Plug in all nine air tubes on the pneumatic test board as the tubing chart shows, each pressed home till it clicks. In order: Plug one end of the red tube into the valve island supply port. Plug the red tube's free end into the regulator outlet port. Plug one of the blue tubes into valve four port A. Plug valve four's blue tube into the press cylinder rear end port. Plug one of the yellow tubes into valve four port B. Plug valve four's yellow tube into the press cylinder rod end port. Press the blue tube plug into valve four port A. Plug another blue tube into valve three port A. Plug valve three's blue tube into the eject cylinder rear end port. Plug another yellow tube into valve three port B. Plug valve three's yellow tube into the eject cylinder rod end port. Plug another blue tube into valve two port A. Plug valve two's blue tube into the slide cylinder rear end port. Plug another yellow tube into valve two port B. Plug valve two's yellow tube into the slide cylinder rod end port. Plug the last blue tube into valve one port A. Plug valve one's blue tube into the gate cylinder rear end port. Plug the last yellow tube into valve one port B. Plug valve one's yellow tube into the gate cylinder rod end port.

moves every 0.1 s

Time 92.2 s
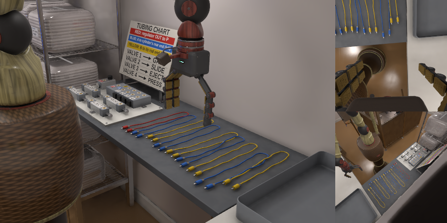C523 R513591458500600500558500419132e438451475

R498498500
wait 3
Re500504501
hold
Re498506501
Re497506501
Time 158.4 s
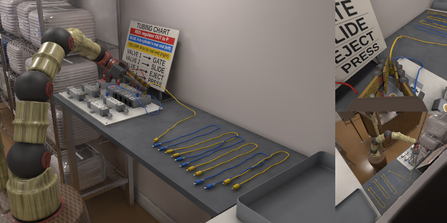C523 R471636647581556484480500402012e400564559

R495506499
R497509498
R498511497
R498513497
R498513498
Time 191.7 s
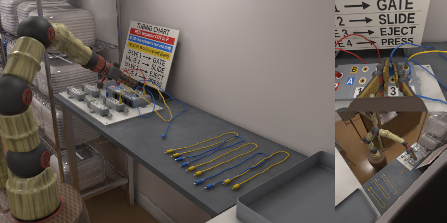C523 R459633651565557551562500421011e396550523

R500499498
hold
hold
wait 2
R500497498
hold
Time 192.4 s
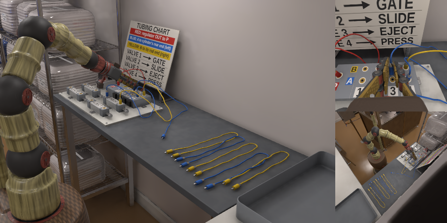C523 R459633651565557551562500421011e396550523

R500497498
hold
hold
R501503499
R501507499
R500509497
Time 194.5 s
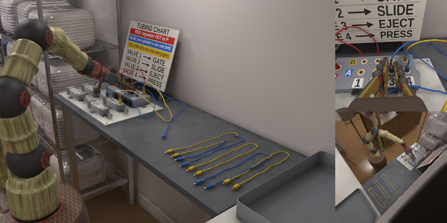C523 R456638648566555551561500421012e394552521

hold
hold
R499504498
R499499498498499501512
R499498498
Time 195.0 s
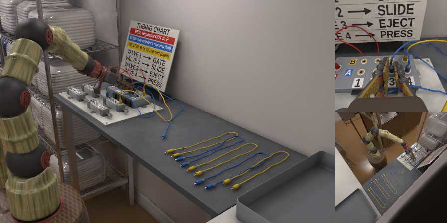C523 R456638648565556551562500421012e395551521

hold
hold
hold
R500497499
hold
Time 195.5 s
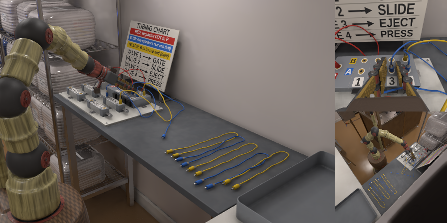C523 R456638648565557551562499422024e395551521

hold
R499497498
R496492495
R492484492
R488471487500500501500
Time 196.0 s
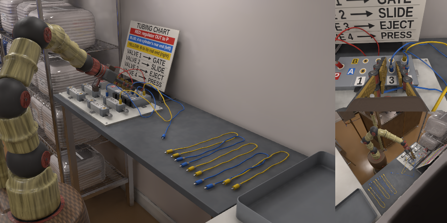C523 R454634646565557551562500422024e394550518

R486460484
R489449483499501502500
R493445483497501503500
R496442484497500504500
R498445481496499504500
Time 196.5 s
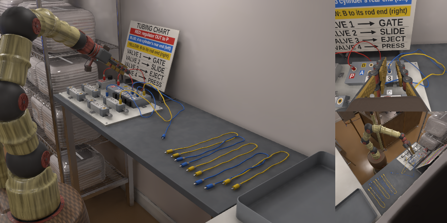C523 R449609638562561550562500422024e391541505

R505452472494497506500
R513463463492494509500
R522483457491490511500
R528502455489488511500
R531516456488488511500
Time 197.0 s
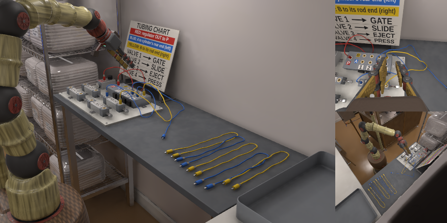C523 R458600619544576547573500432024e390535491

R531520458488488511500
R531522457488488510500
R531522456487488509500
R530522456486487508500
R530523457486487508500
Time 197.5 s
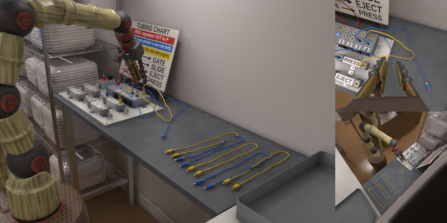C523 R473612599521591536587500450024e393534493

R531523457485488507500
R531525457485488506500
R529528458485488506500
R528532459485489505500
R526537461486490504500
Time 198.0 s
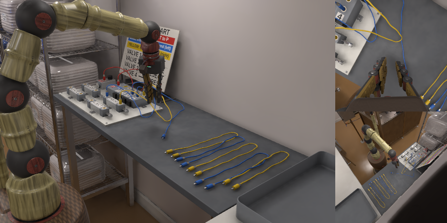C523 R488626579505599516595501469024e405536501

R523541465488491502500
R520543469489492502500
R517540473491493501500
R512532480493495501500
R508522486496497500500
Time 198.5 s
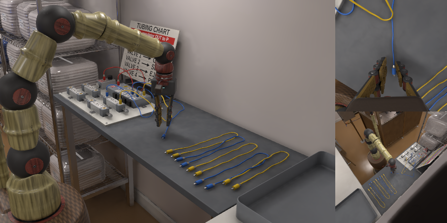C523 R496645566499600501598501481024e416540507

R503510492498499499500
R501503496
hold
hold
hold
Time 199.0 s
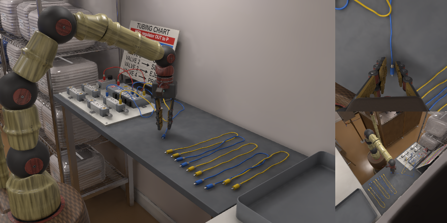C523 R497647565500600500598500481024e417541508

hold
hold
R499499499
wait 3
R500504495500501500500
R500510492
R499515489500502500500
